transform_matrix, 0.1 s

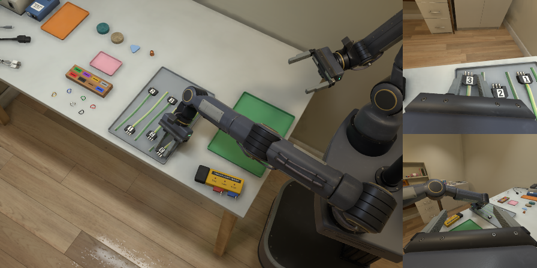R 353 -150 286, 73 68 -10, 68 -73 2, 110. L 711 147 26, 27 68 -68, 93 -36 0, 34. Camera 383 729 1358, 15 -46 -88, -93 -37 4
right matrix: 0.055 0.682 0.729 0.353 0.083 -0.731 0.678 -0.150 0.995 0.023 -0.097 0.286; gripper: 0.110
left matrix: 0.244 0.933 0.266 0.711 0.636 -0.361 0.683 0.147 0.733 0.003 -0.681 0.026; gripper: 0.034

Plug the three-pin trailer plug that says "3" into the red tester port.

right matrix: 0.054 0.682 0.729 0.353 0.084 -0.731 0.677 -0.150 0.995 0.025 -0.097 0.286
left matrix: 0.283 0.909 0.307 0.710 0.619 -0.417 0.666 0.149 0.733 0.002 -0.680 0.055; gripper: 0.000
